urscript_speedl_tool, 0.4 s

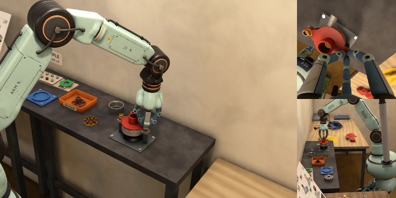R 32 768 1066, -6 100 3, 84 7 -53, 6, tips 0 -12 147, 10 6 146, -9 5 146. Base. Camera 855, 3 53 85, 100 -5 0

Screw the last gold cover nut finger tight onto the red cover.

speedl(in_tool([0.001, 0.000, 0.000, 0.01, -0.01, 2.18]), a=5)
rq_move(255)
set_thumb([0.000, 0.000, 0.000])
set_index([0.002, 0.000, 0.003])
set_middle([-0.003, -0.002, -0.001])
set_base([0.000, 0.000, 0.000])
